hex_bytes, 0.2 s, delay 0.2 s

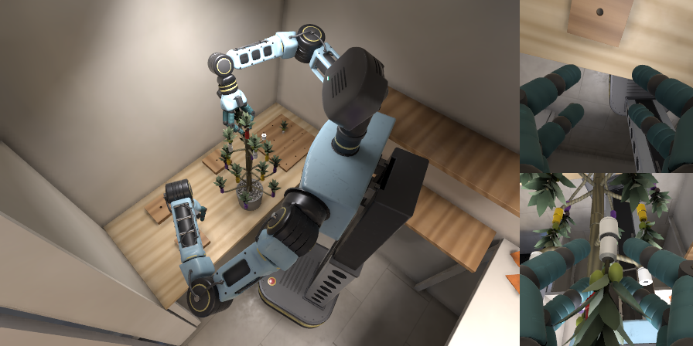R -56 740 689, 27 91 -33, 77 0 64, 24, tips 18 -20 131, 19 21 131, -19 18 131, -19 -17 130. L -233 957 424, 0 100 0, 50 0 87, 39, tips 19 28 131, 19 -28 131, -19 -28 131, -19 28 131. Base. Camera 1201, 1 83 56, 100 -1 0

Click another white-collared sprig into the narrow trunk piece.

7F68047E1800800800D4F8008348008007CE8008007BC801800836803800800800800800800A64800800800800800800800800800800800800800800800
